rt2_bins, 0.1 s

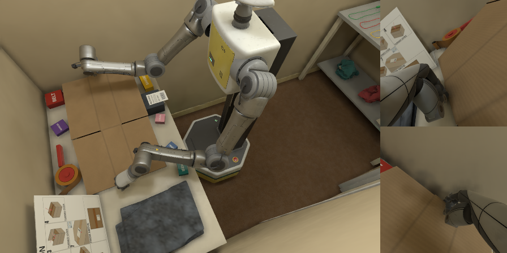R 702 -373 886, -2 28 -96, 7 -96 -28, 19, tips 27 85 102, 31 121 130, 7 120 135, -12 120 129. L 684 266 796, 1 -3 -100, -99 -11 0, 0, tips 22 -47 87, 19 -51 134, 6 -47 81, -11 -43 71. Base. Camera 510 638 1886, -19 -45 -87, -94 34 2

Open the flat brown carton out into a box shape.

0 128 129 131 128 128 128 245 128 128 128 128 128 128 128 128 128 128 128 128 128 128 128 128 128 128 255 128 128 128 128 128 128 128 128 128 128 128 128 128 128 128
